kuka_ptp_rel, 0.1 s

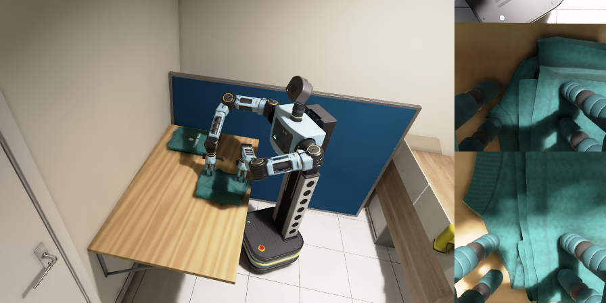R joints 91 42 -123 97 87 -56 -4, 461 -202 29, 1 3 -100, 50 87 3, 51, tips 18 -34 131, 19 33 131, -19 34 131, -19 -34 131. L joints 74 -8 -112 93 -108 76 167, 275 -100 22, 3 6 -100, 50 86 7, 53, tips 19 34 131, 19 -35 131, -19 -34 131, -19 34 131. Torso joints 718. Base. Camera 882 1059 1259, -30 -72 -62, -94 33 8

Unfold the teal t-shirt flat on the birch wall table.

R: PTP_REL {A1 0.02, A2 -0.06, A3 0.04, A4 -0.04, A5 0.05, A6 -0.04, A7 0.00}
R: GRIP(44.4)
R: SET_thumb({thumb_x 0.0, thumb_y 5.2, thumb_z 0.0})
R: SET_index({index_x 0.0, index_y -5.6, index_z 0.1})
R: SET_middle({middle_x 0.0, middle_y -5.3, middle_z 0.1})
R: SET_ring({ring_x 0.0, ring_y 5.4, ring_z 0.0})
L: PTP_REL {A1 0.05, A2 0.27, A3 -0.06, A4 0.23, A5 -0.05, A6 -0.07, A7 -0.03}
L: GRIP(45.8)
L: SET_thumb({thumb_x 0.0, thumb_y -4.9, thumb_z 0.0})
L: SET_index({index_x 0.0, index_y 5.0, index_z -0.2})
L: SET_middle({middle_x 0.0, middle_y 5.4, middle_z 0.0})
L: SET_ring({ring_x 0.0, ring_y -5.7, ring_z -0.1})
